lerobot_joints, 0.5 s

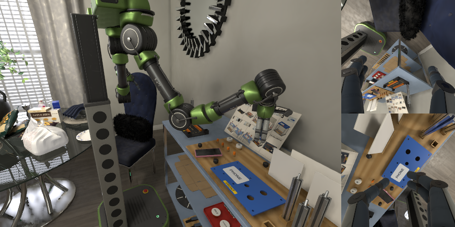R joints 54 27 97 45 -112 117, 445 -598 258, 2 -1 -100, -86 -52 -1, 37, tips 0 -27 145, 12 27 146, -12 27 147. L joints 81 9 122 45 -109 159, 242 561 254, 16 -29 -94, 88 48 0, 126, tips 0 75 145, 12 -74 147, -12 -74 147. Torso joints 691. Base. Camera -157 -971 582, 43 84 -34, 89 -46 -2
{"right_j1.pos": 54.1, "right_j2.pos": 27.4, "right_j3.pos": 97.2, "right_j4.pos": 44.5, "right_j5.pos": -112.0, "right_j6.pos": 116.6, "right_grip.pos": 29, "right_thumb_x.pos": 0.0, "right_thumb_y.pos": -27.2, "right_thumb_z.pos": 145.1, "right_index_x.pos": 11.5, "right_index_y.pos": 26.7, "right_index_z.pos": 146.2, "right_middle_x.pos": -11.5, "right_middle_y.pos": 26.7, "right_middle_z.pos": 146.8, "left_j1.pos": 80.5, "left_j2.pos": 8.5, "left_j3.pos": 122.5, "left_j4.pos": 44.5, "left_j5.pos": -108.9, "left_j6.pos": 159.0, "left_grip.pos": 100, "left_thumb_x.pos": 0.0, "left_thumb_y.pos": 75.2, "left_thumb_z.pos": 145.4, "left_index_x.pos": 11.5, "left_index_y.pos": -74.1, "left_index_z.pos": 146.5, "left_middle_x.pos": -11.5, "left_middle_y.pos": -74.1, "left_middle_z.pos": 146.5, "t1.pos": 691.3, "forward.pos": 0.0, "left.pos": 0.0, "turn_left.pos": 0.0}

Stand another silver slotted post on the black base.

{"right_j1.pos": 64.4, "right_j2.pos": 40.9, "right_j3.pos": 73.4, "right_j4.pos": 41.1, "right_j5.pos": -103.7, "right_j6.pos": 111.9, "right_grip.pos": 29, "right_thumb_x.pos": 0.0, "right_thumb_y.pos": -27.4, "right_thumb_z.pos": 145.1, "right_index_x.pos": 11.5, "right_index_y.pos": 26.9, "right_index_z.pos": 146.2, "right_middle_x.pos": -11.5, "right_middle_y.pos": 26.8, "right_middle_z.pos": 146.7, "left_j1.pos": 80.5, "left_j2.pos": 8.5, "left_j3.pos": 122.5, "left_j4.pos": 44.5, "left_j5.pos": -108.8, "left_j6.pos": 159.0, "left_grip.pos": 100, "left_thumb_x.pos": 0.0, "left_thumb_y.pos": 75.2, "left_thumb_z.pos": 145.4, "left_index_x.pos": 11.5, "left_index_y.pos": -74.1, "left_index_z.pos": 146.5, "left_middle_x.pos": -11.5, "left_middle_y.pos": -74.1, "left_middle_z.pos": 146.5, "t1.pos": 691.3, "forward.pos": 0.0, "left.pos": 0.0, "turn_left.pos": 0.0}
